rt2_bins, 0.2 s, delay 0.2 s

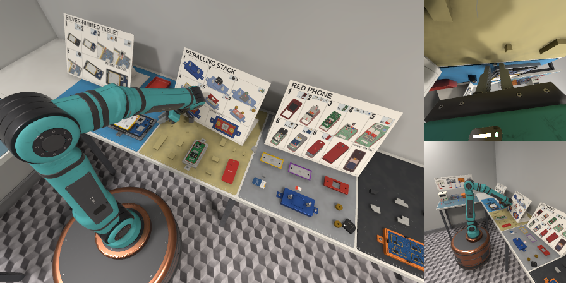R 513 114 17, -41 60 -68, -82 -57 0, 19. Camera 108 -433 780, 49 29 -82, 58 -81 6

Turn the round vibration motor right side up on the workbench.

0 128 128 128 128 128 128 237
